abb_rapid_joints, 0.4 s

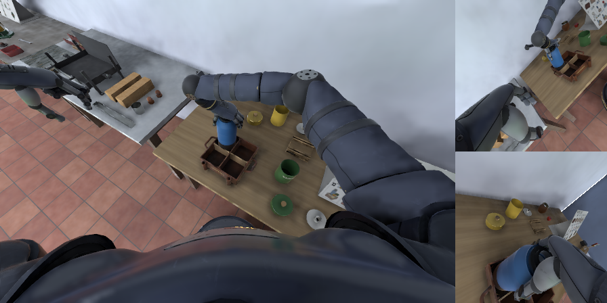R joints 83 0 -101 67 73 -111 155, 550 -39 200, 1 0 -100, 2 -100 0, 91, tips 16 -6 125, 21 103 125, 4 96 126, -13 97 122, -28 97 106. L joints 54 85 -36 104 110 -76 -31, 456 391 401, 0 0 -100, -64 77 0, 53, tips 15 -13 125, 24 -80 126, 7 -81 126, -10 -40 66, -22 -39 59. Torso joints 747. Base. Head -5 60. Camera 116 -5 704, 50 -4 -87, -9 -100 0
T_ROB_R: MoveAbsJ [83.0,0.4,-101.2,66.9,72.6,-110.7,155.3], vmax, fine, tool0;
T_ROB_R: g_MoveTo 91.0;
T_ROB_R: Set_thumb [15.6,-6.4,124.6];
T_ROB_R: Set_index [21.2,103.1,125.1];
T_ROB_R: Set_middle [3.6,96.1,125.7];
T_ROB_R: Set_ring [-12.8,97.3,121.8];
T_ROB_R: Set_little [-27.8,97.4,105.9];
T_ROB_L: MoveAbsJ [54.4,84.7,-36.4,104.3,110.2,-76.2,-30.9], vmax, fine, tool0;
T_ROB_L: g_MoveTo 52.8;
T_ROB_L: Set_thumb [15.1,-13.1,124.7];
T_ROB_L: Set_index [23.9,-80.5,125.8];
T_ROB_L: Set_middle [6.7,-81.2,125.8];
T_ROB_L: Set_ring [-9.8,-40.3,65.6];
T_ROB_L: Set_little [-21.5,-38.8,59.5];
Set_torso [746.8];
Set_base [0.0,0.0,0.0];
Set_head [-4.9,60.0];

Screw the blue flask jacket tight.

T_ROB_R: MoveAbsJ [83.2,-0.2,-102.1,66.1,73.8,-110.2,156.2], vmax, fine, tool0;
T_ROB_R: g_MoveTo 96.0;
T_ROB_R: Set_thumb [15.4,-10.2,122.2];
T_ROB_R: Set_index [21.9,111.3,121.7];
T_ROB_R: Set_middle [3.7,102.9,125.7];
T_ROB_R: Set_ring [-12.8,104.5,121.9];
T_ROB_R: Set_little [-27.7,102.4,103.0];
T_ROB_L: MoveAbsJ [54.3,84.8,-36.4,104.2,110.3,-76.1,-31.1], vmax, fine, tool0;
T_ROB_L: g_MoveTo 52.9;
T_ROB_L: Set_thumb [15.2,-12.8,124.7];
T_ROB_L: Set_index [23.8,-80.6,125.8];
T_ROB_L: Set_middle [6.7,-81.3,125.8];
T_ROB_L: Set_ring [-9.9,-40.3,65.6];
T_ROB_L: Set_little [-21.5,-38.9,59.6];
